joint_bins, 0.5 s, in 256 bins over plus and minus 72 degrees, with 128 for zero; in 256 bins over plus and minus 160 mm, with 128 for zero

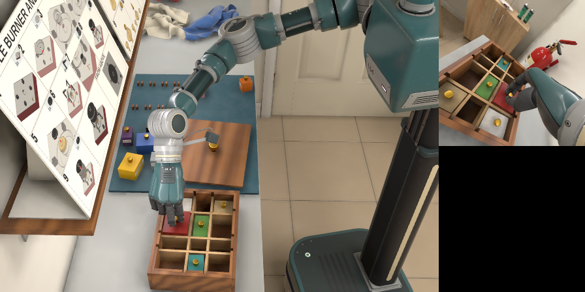R joints 71 12 -86 61 101 -47 -41, 607 135 78, 0 10 -100, 19 98 9, 3, tips 15 37 124, 24 52 126, 7 58 126, -10 42 57, -21 40 54. Torso joints 743. Base. Camera 647 893 1043, -13 -70 -70, -98 19 0

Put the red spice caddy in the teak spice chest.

127 127 125 126 131 130 125 0 128 128 128 128 128 128 128 128 128 128 128 128 128 128 128 128 128 128 128
